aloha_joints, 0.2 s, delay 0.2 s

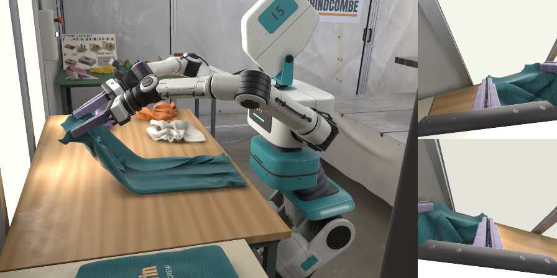R joints 113 23 -105 73 -115 49 57, 757 -101 213, 86 13 -50, 16 -99 1, 7. L joints 124 17 -124 73 -104 37 64, 756 90 213, 86 -14 -49, -17 -99 0, 4. Torso joints 192. Base. Camera 688 1273 606, -26 -91 -34, -96 26 3
[2.171, 0.300, -2.173, 1.280, -1.815, 0.649, 1.109, 0.03, 1.977, 0.403, -1.826, 1.281, -2.004, 0.847, 0.987, 0.05, 0.192, 0.000, 0.000, 0.000]

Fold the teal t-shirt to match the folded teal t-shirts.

[2.279, 0.376, -2.154, 1.464, -1.852, 0.712, 1.190, 0.01, 2.050, 0.494, -1.799, 1.470, -2.018, 0.921, 1.046, 0.06, 0.192, 0.000, 0.000, 0.000]
